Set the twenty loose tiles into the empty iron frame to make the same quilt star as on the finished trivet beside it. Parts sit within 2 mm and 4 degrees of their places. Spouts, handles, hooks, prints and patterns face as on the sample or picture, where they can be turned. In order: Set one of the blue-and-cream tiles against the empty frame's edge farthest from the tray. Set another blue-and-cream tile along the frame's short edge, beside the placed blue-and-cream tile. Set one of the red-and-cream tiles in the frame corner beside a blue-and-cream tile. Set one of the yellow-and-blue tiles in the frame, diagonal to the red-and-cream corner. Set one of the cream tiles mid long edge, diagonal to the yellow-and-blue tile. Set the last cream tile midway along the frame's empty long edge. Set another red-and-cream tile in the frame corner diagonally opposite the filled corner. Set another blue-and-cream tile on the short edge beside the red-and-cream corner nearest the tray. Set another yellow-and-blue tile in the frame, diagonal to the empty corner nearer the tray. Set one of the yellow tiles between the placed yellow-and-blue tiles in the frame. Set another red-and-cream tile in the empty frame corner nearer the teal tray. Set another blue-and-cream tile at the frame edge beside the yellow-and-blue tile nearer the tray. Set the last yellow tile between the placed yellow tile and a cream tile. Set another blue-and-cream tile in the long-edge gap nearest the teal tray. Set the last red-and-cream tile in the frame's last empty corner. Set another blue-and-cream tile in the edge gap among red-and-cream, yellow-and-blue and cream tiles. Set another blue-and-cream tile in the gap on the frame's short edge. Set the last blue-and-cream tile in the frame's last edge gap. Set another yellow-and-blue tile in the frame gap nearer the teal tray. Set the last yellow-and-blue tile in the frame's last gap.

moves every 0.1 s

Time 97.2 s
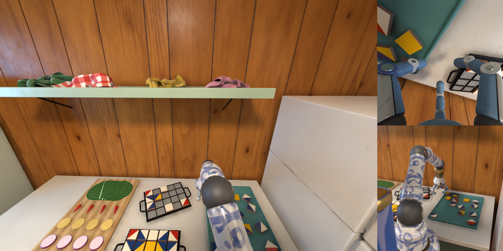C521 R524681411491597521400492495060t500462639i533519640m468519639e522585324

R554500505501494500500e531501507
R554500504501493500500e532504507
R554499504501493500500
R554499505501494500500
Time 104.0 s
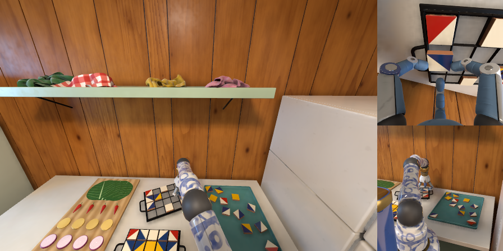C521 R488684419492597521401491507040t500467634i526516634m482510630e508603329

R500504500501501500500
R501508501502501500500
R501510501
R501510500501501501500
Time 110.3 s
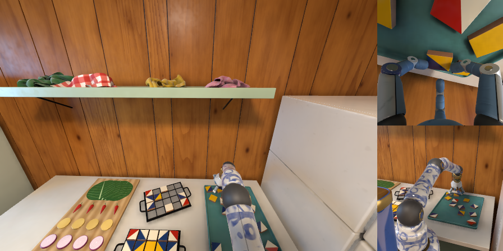C521 R551689433490592537401486508040t500466636i523516632m481511629e541603335

R486482499i495492498
R477482498499500500500t500508495
R467486497t500506496i496490496
R458491496499499500500t500505497i496490496m499501501
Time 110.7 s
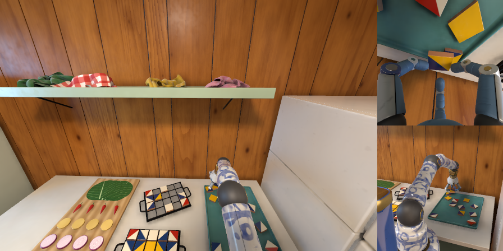C521 R541682432490593536401486508039t500467634i524517634m483510629e535598333

R452495496499499500500i497490497m498501501
R450498496t500505498i497492497
R450500496498499501500
R451500496e473506497
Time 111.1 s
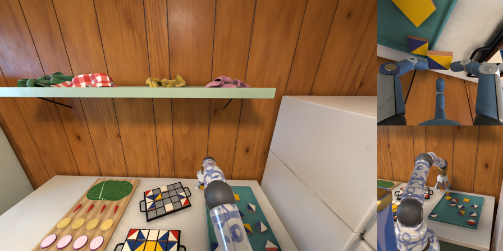C521 R519680431489593534401486507041t500466634i525516634m482511630e525597331

R451500496
R450500496499499500500
R451500496t500506497i496492496
R451501496499499500500
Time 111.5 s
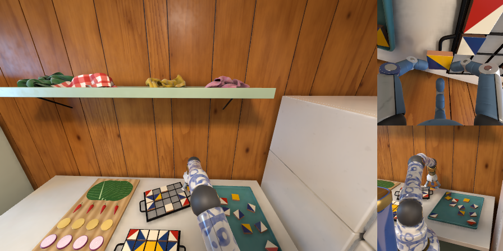C521 R497681429489594533401486506041t500466634i525516634m481511630e513601330

R452502496
R456503496m501500500
R463504497499499501500t500507498i494491496
R470504497m501499500
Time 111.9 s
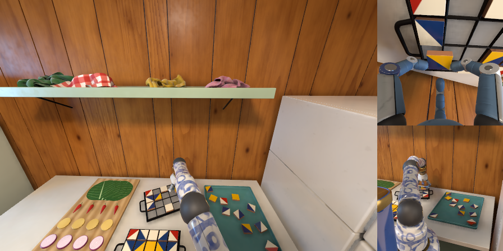C521 R478682427488594532401486505041t500466634i526516634m482511630e506608330

R480505499
R487504499500500500500
R494502499
R498500500t500506497i495492496m499501500
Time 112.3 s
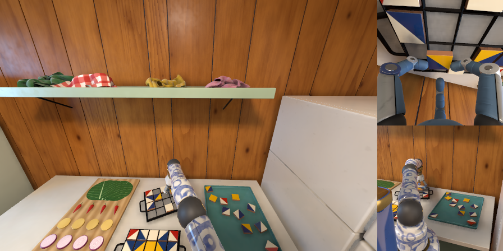C521 R472684426488594532401486505040t500466635i526516634m482510630e504613330

hold
R500500500
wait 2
Rt500507497i494491496m501499500
hold
R500500500
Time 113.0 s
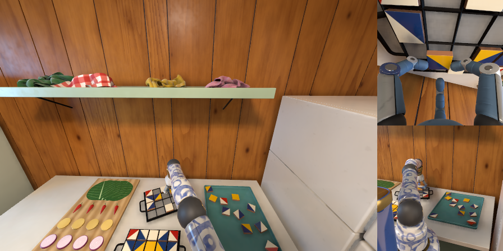C521 R471684426488594532401486505040t500466634i526516634m482510630e504613330

R500503500502501501500
R501506500504501502500
R501508499504501502500t500506497i495492496m499501500
R501509499
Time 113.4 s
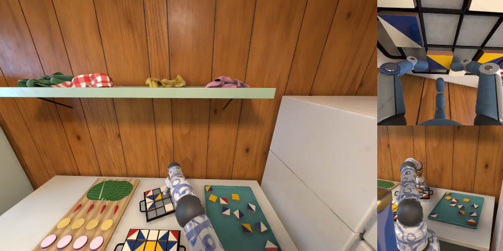C521 R472687426486592536402483506040t500466634i526516634m482510630e502609328

R500507500501500500500
R500504500501500500500
R500502500
Rt500507497i494491496m501499500
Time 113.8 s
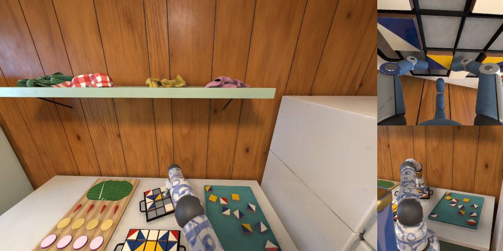C521 R472689426486592537402483506041t500466634i526516634m481511630e502609328

hold
hold
R501499499t500503499i497495498
R501498499t500499500i499500500m499501500
R500497500i501501500m498501500
